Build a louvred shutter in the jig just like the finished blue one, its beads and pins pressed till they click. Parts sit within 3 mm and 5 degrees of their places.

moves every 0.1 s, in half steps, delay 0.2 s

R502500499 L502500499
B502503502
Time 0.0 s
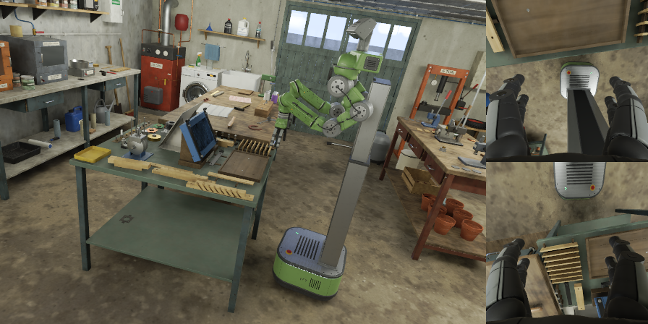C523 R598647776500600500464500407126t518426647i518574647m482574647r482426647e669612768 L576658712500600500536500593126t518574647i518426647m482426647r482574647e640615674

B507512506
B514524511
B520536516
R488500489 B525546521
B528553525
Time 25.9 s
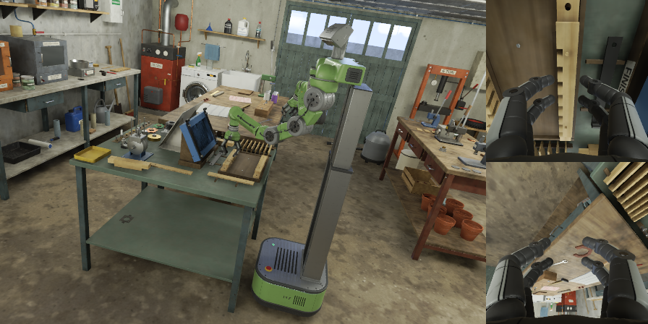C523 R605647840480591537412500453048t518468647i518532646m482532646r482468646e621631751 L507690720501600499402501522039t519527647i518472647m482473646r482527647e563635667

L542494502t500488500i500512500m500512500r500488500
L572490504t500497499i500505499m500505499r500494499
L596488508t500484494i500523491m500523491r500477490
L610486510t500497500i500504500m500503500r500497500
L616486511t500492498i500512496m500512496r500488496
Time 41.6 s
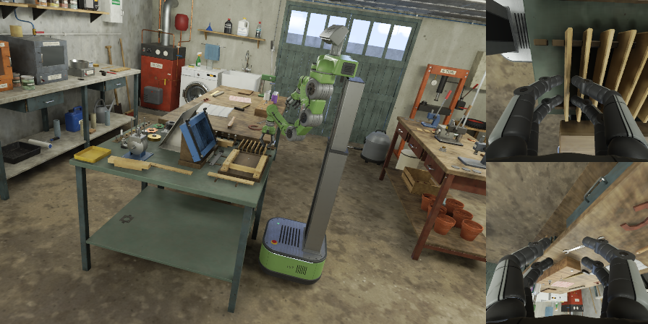C523 R621647909480591538412500453048t518468647i518532646m482532646r482468646e636631820 L570698797500600500402500521012t518514646i518486647m482486647r482515647e603647728

L506514498
L509510495
hold
L505502496
hold
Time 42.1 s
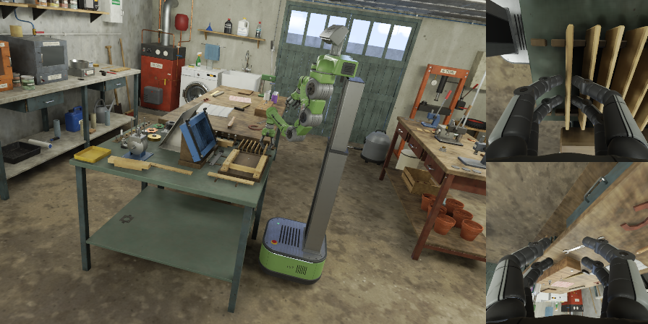C523 R621647909480591538412500453048t518468647i518532646m482532646r482468646e636631820 L571702797500600500402500522012t518514646i518486647m482486647r482514646e603648728

hold
Lr500501501
hold
L499500498t500496501i500505500m500505500r500496501
L497500500r500495500
L497500500t500496500i500506500m500505500r500494500
Lt500494500i500506500m500505500r500494500
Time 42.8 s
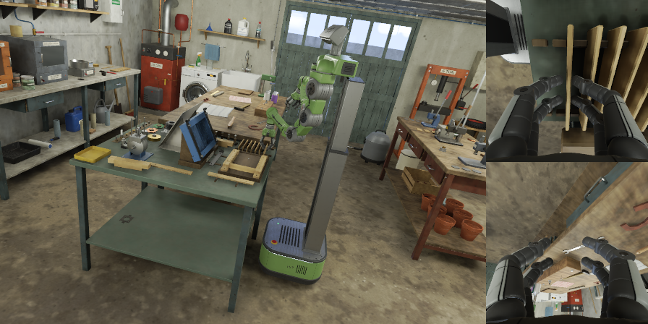C523 R621647909480591538412500453048t518468647i518532646m482532646r482468646e636631820 L571702797500600500402500522008t518512647i518488647m482488647r482512647e603648728

Lt500494497i500509496m500508496r500492496
Lt500484491i500524486m500523487r500476486
L500498497t500475484i500536475m500535476r500464475
L500494497t500473483i500538473m500537474r500462473
L502480499
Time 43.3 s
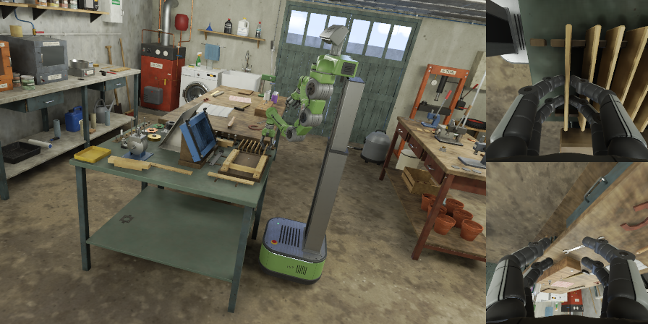C523 R621647909480591538412500453048t518468647i518532646m482532646r482468646e636631820 L570702797500600499402500521002t518509646i518491647m482491646r482509647e603648728

L502462499
L496444485498492504500
L483434460495480509500
L471446434488466517500
L460470411485454522500
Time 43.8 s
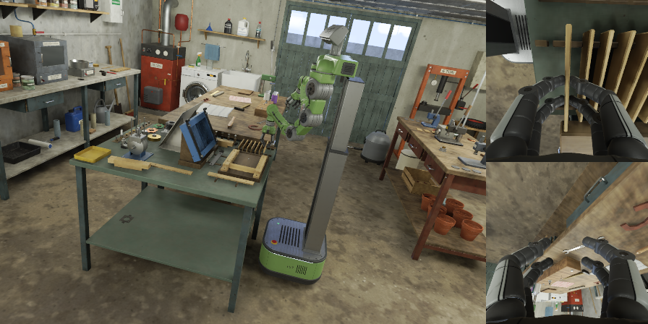C523 R621647909480591538412500453048t518468647i518532646m482532646r482468646e636631820 L570695796499600499402499520000t518508646i518492646m482492646r482508646e603647728

L453492399481446528500
L452498398481442531500
L453500402480440529500
L454500404480440529500
L454500404480442529500
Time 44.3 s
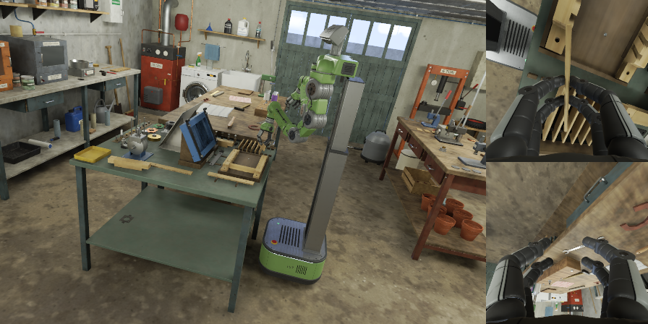C523 R621647909480591538412500453048t518468647i518532646m482532646r482468646e636631820 L558687772481596481406477476000t518508646i518492646m482492646r482508646e606647718

L453498402479442532500
L453500402479442532500
L450500402480442529500
L449500400480442529500
L449498397481442531500
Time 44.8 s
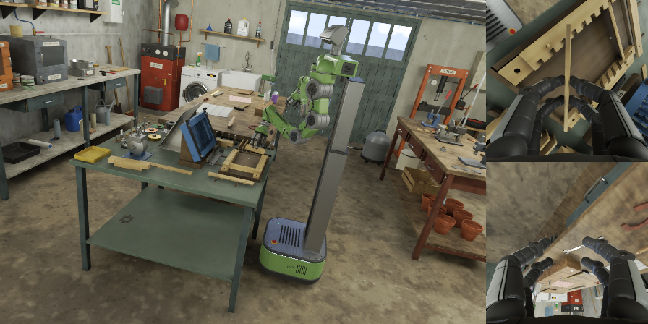C523 R621647909480591538412500453048t518468647i518532646m482532646r482468646e636631820 L546687746475585453438449441000t518508646i518492646m482492646r482508646e606647714

L452504398481446528500
L455512405485456522500
L466520422490472516500
L482524445495488509500
L495520468498496504500
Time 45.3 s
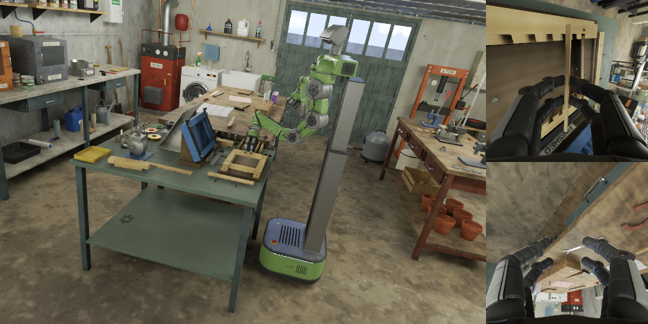C523 R621647909480591538412500453048t518468647i518532646m482532646r482468646e636631820 L534688721484572432481430431000t518508646i518492646m482492645r482508646e601649713

L500510484
hold
hold
L500500500
hold
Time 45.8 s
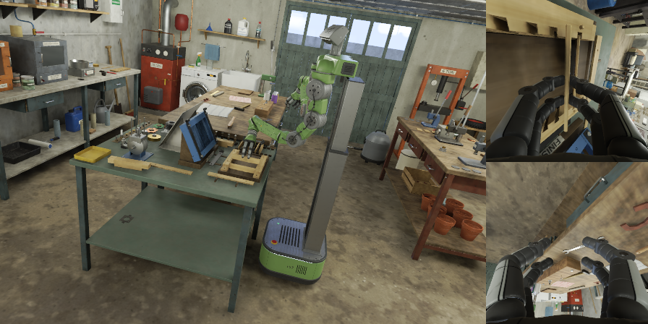C523 R621647909480591538412500453048t518468647i518532646m482532646r482468646e636631820 L532691716485570431485429431000t518508646i518492646m482492645r482508646e602650712

hold
hold
L503504490504506505500
L502510483506510508500
L502514480
L502514483
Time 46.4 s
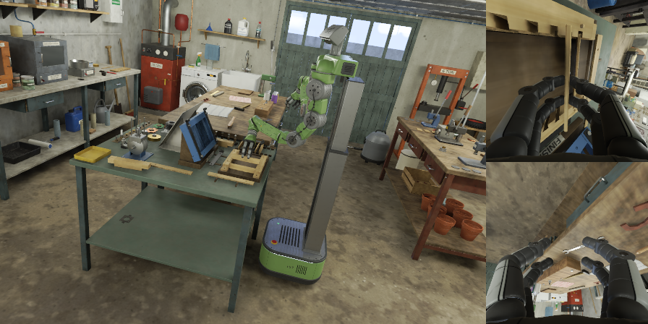C523 R621647909480591538412500453048t518468647i518532646m482532646r482468646e636631820 L532692715482571432485430431000t518508646i518492646m482492645r482508646e605652709

L499514483500498500500
L495518481500496497500
L494520479499494496500
L493520478498494494500
L494518479499496496500
